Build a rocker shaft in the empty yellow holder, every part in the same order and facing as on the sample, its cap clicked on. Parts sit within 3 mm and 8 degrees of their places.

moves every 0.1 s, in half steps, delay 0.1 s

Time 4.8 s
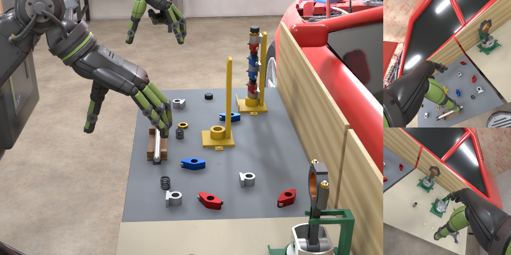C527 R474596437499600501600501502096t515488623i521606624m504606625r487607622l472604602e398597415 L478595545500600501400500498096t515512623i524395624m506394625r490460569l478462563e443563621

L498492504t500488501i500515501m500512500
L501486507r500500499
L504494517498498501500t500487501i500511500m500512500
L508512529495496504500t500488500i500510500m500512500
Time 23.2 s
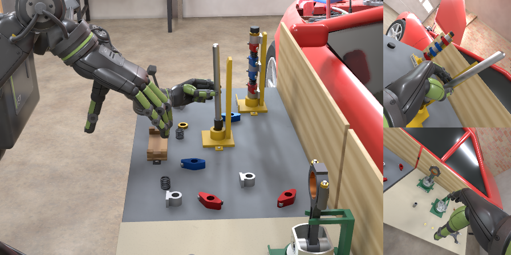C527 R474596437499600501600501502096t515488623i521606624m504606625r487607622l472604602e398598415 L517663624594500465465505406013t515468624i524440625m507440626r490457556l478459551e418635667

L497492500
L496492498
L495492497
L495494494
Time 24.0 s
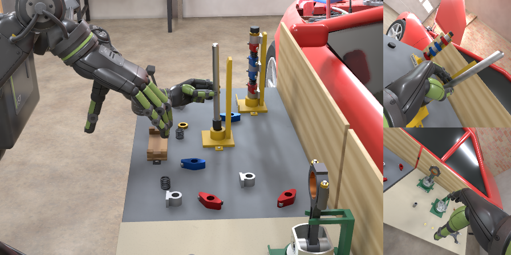C527 R474596437499600501600501502096t515488623i521606624m504606625r487607622l472604602e398598415 L516662623594500465465505406013t515468624i524440625m507440626r490457556l478459551e418635667

hold
L497494500
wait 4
L500496503
L501496504
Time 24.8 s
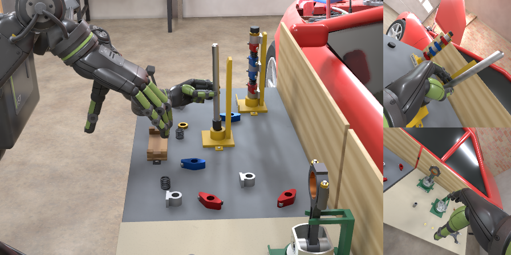C527 R474596437499600501600501502096t515488623i521606624m504606625r487607622l472604602e398598415 L516662622594500465465505406013t515468624i524440625m507440626r490457556l478459551e418635667

L501496504
L499496506
L498498504
L498500501
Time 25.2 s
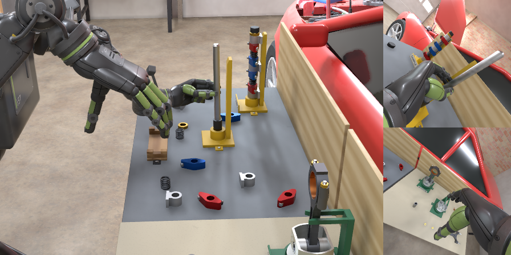C527 R474596437499600501600501502096t515488623i521606624m504606625r487607622l472604602e398598415 L516663623594500465465505406013t515468624i524440625m507440626r490457556l478459551e418635667

L500502500
L498502501
hold
L497500500
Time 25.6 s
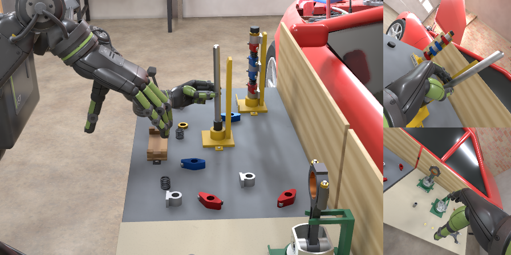C527 R474596437499600501600501502096t515488623i521606624m504606625r487607622l472604602e398598415 L517664623594500465465505406013t515468624i524440625m507440626r490457556l478459551e418636666

hold
hold
hold
hold
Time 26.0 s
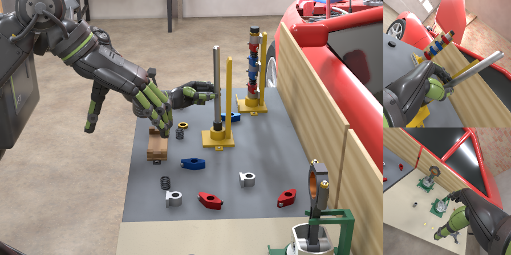C527 R474596437499600501600501502096t515488623i521606624m504606625r487607622l472604602e398598415 L517664623594500465465505406013t515468624i524440625m507440626r490457556l478459551e418636666

L497496502498500501500
L498498504
L499498506496500501500
L502500506494500502500
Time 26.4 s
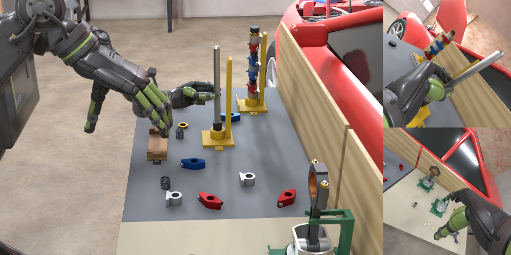C527 R474596437499600501600501502096t515488623i521606624m504606625r487607622l472604602e398598415 L517665624594500465465504406013t515468624i524440625m507440626r490457556l478459551e418636666

L501504507494500502500
L499508506496500501500
L498514504t506469486
L498514501
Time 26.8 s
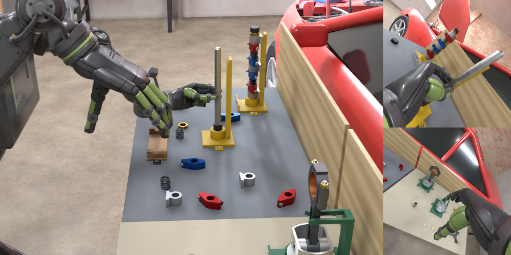C527 R474596437499600501600501502096t515488623i521606624m504606625r487607622l472604602e398598415 L517667625594500465465500406013t515468624i524440625m507440626r490457556l478459551e417636666

L497514500
L499510498
L497506500
L498502501
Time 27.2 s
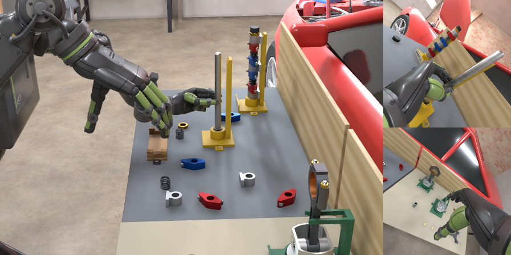C527 R474596437499600501600501502096t515488623i521606624m504606625r487607622l472604602e398598415 L517671625594500465465500406013t515468624i524440625m507440626r490457556l478459551e418638665

hold
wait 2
Lt504476491i498511496m499512494
L497496500t501492498i499504499m500504498
Lt500501500i500499500m500499500
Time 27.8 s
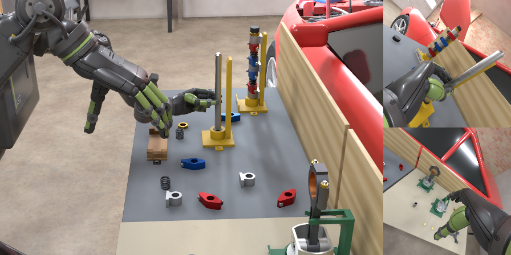C527 R474596437499600501600501502096t515488623i521606624m504606625r487607622l472604602e398598415 L517671625594500465465500406014t516468624i524440625m507440626r490457556l478459551e418639665

Lt500503500i500497500m500497500
Lt501504500i500495500m500495500
L495498504t501509500i500489500m500489500r500502503l501501504
L483500508t500507500i500492500m500492500r501503504l500501503
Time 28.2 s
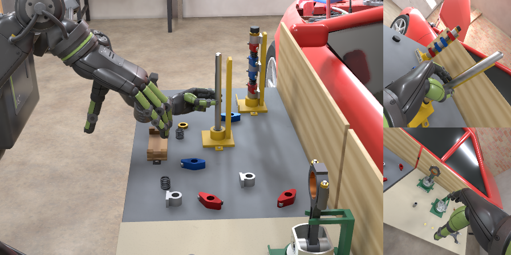C527 R474596437499600501600501502096t515488623i521606624m504606625r487607622l472604602e398598415 L517670625594500465465500406022t515472625i524436625m507436626r490457556l478459551e418639665

L470502511t499504500i500496500r500501505l501502506
L464502513t499500500r500501503l500501503
L463500514e481488515
L465492510t500499500r500500502l500500502e483484517
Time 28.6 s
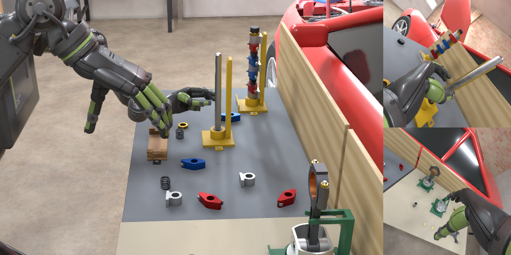C527 R474596437499600501600501502096t515488623i521606624m504606625r487607622l472604602e398598415 L511671627594500465465500406034t515478625i524430625m507429626r490459561l478461556e415638667

L465478510r500500502
L449466513r500500502
L437456517r500500502l501500502
L443460515r500500502
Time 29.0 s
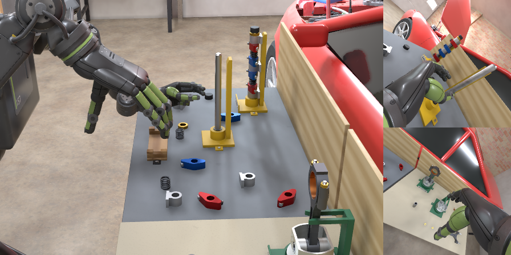C527 R474597437499600501600501502096t515488623i521606624m504606625r487607622l472604602e398598415 L502666630594500465465499406033t515477625i524430625m507429626r490460564l478461558e409633672

L462472510r500500502
L483486504
L496494501
hold
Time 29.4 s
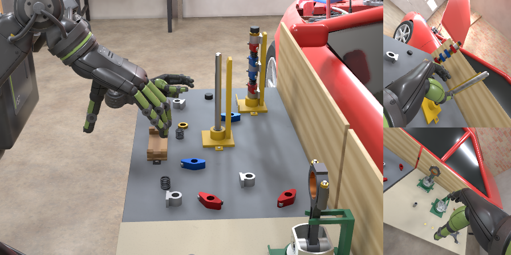C527 R473596437499600501600501502096t515488623i521606624m504606625r487607622l472604602e398598415 L495661631594500465465499406033t515477625i524430625m507429626r490460566l479461559e402628676

R498498501
hold
hold
L500500503
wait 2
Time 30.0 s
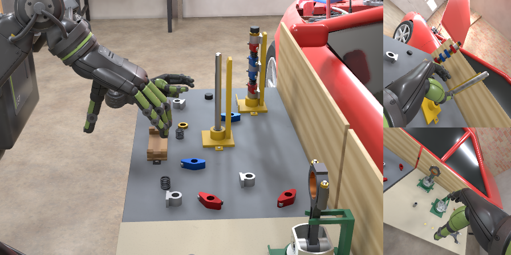C527 R474596437499600501600501502096t515488623i521606624m504606625r487607622l472604602e398598415 L495661631594500465465500406033t515477625i524430625m507429626r490460566l479461559e402628676

hold
Lt500501500i500498501m499501499
Lt500508501i499489502m499509494
Lt500521501i496477501m498520479
Lt500530500i494472499m500526461
Lt500527497i493476496m501518461
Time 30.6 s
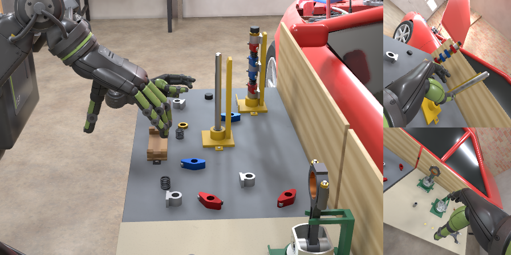C527 R474596437499600501600501502096t515488623i521606624m504606625r487607622l472604602e398598415 L495661631594500465465500406041t515485626i522419627m505439618r490460566l479461559e402628676

Lm501507475
Lm500500487
Lm500500493
hold
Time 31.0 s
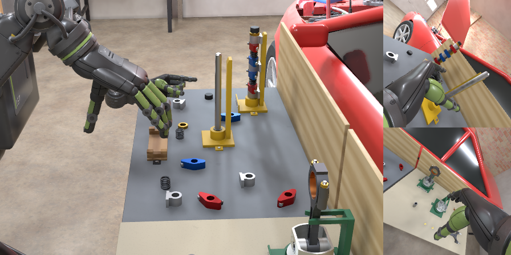C527 R474596437499600501600501502096t515488623i521606624m504606625r487607622l472604602e398598415 L495661631594500465465500406069t515511623i516399625m506457578r490460566l479461559e402628676

hold
hold
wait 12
L498486501t500483502i499510500
L497470502500502503500t500482502i499511500
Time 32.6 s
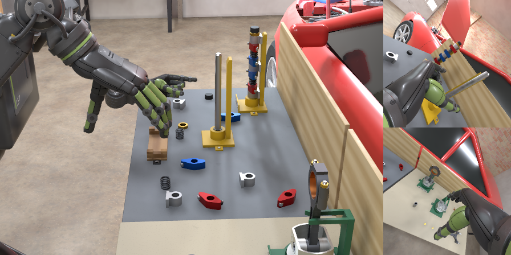C527 R474596437499600501600501502096t515488623i521606624m504606625r487607622l472604602e398598415 L495661631594500465465500406069t515512623i516399625m506457574r490460566l479461559e402628676

L492452512495508507500t500484501i500510500
L484444525493514511500t500488500i500510500
L470462549488524514500t500490500i500512500
L461494570484532518500t501492500i501509500
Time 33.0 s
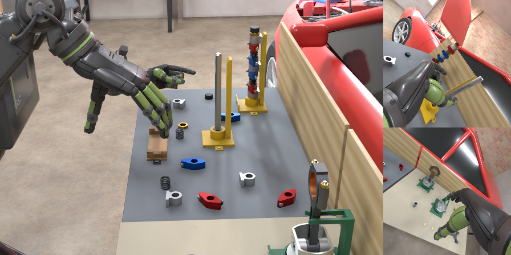C527 R474596437499600501600501502096t515488623i521606624m504606625r487607622l472604602e398598415 L494653634592503460460495408044t515493625i515411626m506457574r490460566l479461559e394620679

L458522582488536520500t500496500i500502500
L461542582493534521500t500494499i500506499
L468550579503526523500t501483497i502518497m500500497r500500498l500500498
L475546571509520521500t500496500i500506500m500499500r500501500l501500500
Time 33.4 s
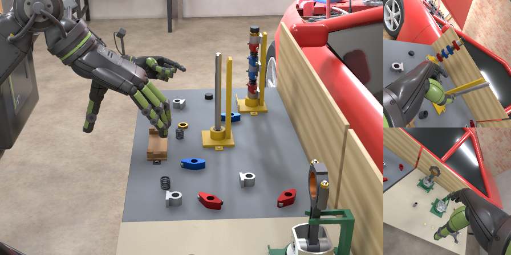C527 R473596437500600501600500502096t515488623i521606624m504606625r487607622l472604602e398598415 L485656649578510439441481421031t515485624i515420626m506457574r490460566l479461559e375606681

L481544569516518523500t500505501i500495501m500500501r500500501l500500501
L485544574526514526500l500500501
L490540574534510529500m500500501
L495534568539506530500
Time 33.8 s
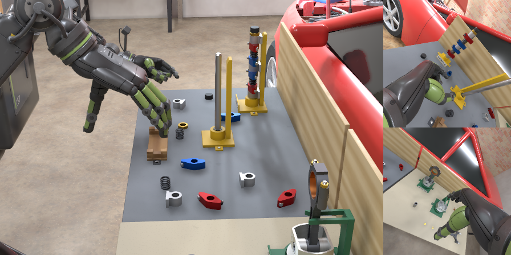C527 R473596437499600501600501502096t515488623i521606624m504606625r487607622l472604602e398598415 L480667664566531431434479427028t515483625i516423626m506457574r490460566l479461560e372603681

L499526557540500527500
L504522543538496526500
L507522535537496524500
L510528535539494523500
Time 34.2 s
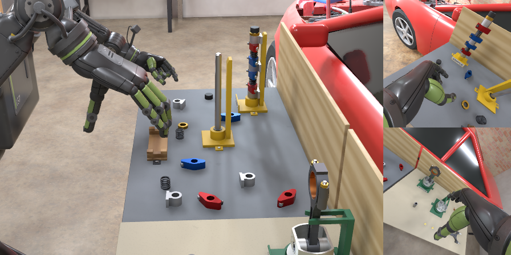C527 R473596437499600501600501502096t515488623i521606624m504606625r487607622l472604602e398598415 L479675677555561444437486424031t515485625i515422626m506457574r490460566l478461560e373603681

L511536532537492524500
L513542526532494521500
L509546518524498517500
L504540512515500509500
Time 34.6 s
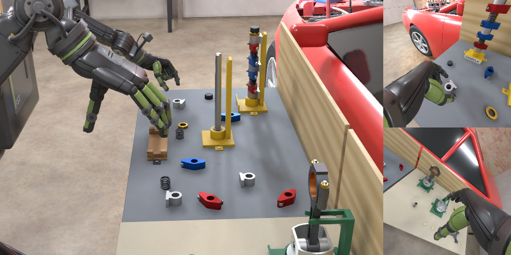C527 R473596437499600501600500502096t515488623i521606624m504606625r487607622l472604602e398598415 L481684685545582465442497419031t515485625i515421626m506457574r490460566l478461560e377608681

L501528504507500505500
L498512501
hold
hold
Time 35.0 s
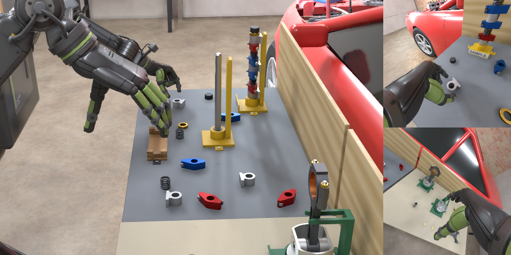C527 R474596437499600501600501502096t515488623i521606624m504606625r487607622l472604602e398598415 L482691687541587470442500419031t515485625i515421626m506457574r490460566l478461560e381610681

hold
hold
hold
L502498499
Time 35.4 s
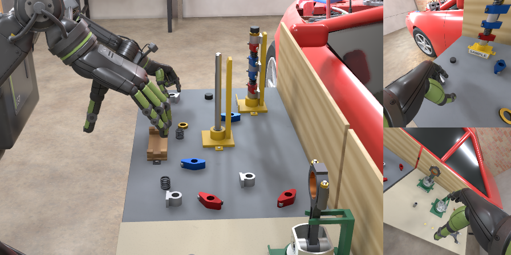C527 R474596437499600501600501502096t515488623i521606624m504606625r487607622l472604602e398598415 L482691687541587470442500419031t515485625i515421626m506457574r490460566l478461560e381610681

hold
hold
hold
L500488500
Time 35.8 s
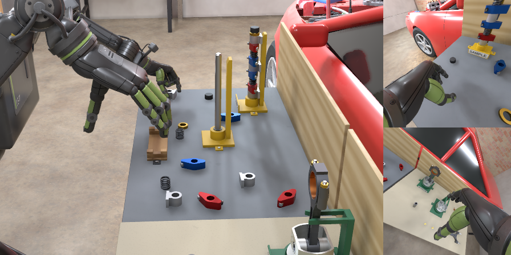C527 R474596437499600501600501502096t515488623i521606624m504606625r487607622l472604602e398598415 L482691687541586470442500419031t515485625i515421626m506457574r490460566l478461560e382610681

L499478506502498499500
L494472525504496499500
L489474547507494499500
L480480567504492499500
